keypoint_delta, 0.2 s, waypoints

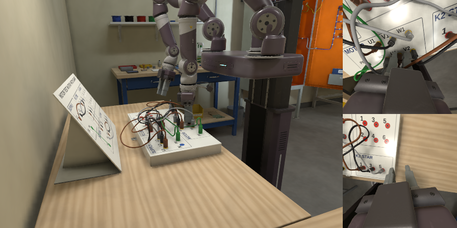R -58 266 1185, -28 94 -20, -59 0 81, 30. L 66 326 928, 1 100 0, 19 0 98, 17. Base. Camera 1210, -1 31 95, 100 3 0

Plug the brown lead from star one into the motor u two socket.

R500500500 L500500500501500507498500493 B500500500
